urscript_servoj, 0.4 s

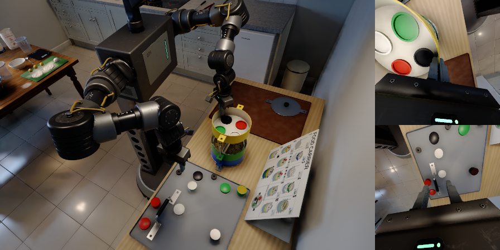R joints 126 59 -126 128 -76 11 -110, 404 -394 292, 0 0 -100, 100 -9 0, 42. L joints 110 -5 -115 99 -61 16 -120, 461 -13 249, 0 0 -100, -73 68 0, 3. Torso joints 881. Base. Camera 669 -748 1013, -32 58 -75, 91 42 -7
servoj([2.1949, 1.0321, -2.2029, 2.2303, -1.3209, 0.1927, -1.9233]) # right
rq_move(158) # right
servoj([1.9192, -0.0811, -2.0036, 1.7225, -1.0693, 0.2787, -2.0963]) # left
rq_move(249) # left
set_torso([0.881])
set_base([0.000, 0.000, 0.0000])

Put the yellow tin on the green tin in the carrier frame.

servoj([2.1950, 1.0319, -2.2027, 2.2311, -1.3210, 0.1927, -1.9222]) # right
servoj([1.9028, -0.0802, -2.0103, 1.7301, -1.0613, 0.2523, -2.0900]) # left
rq_move(255) # left
set_base([0.000, 0.000, -0.0005])
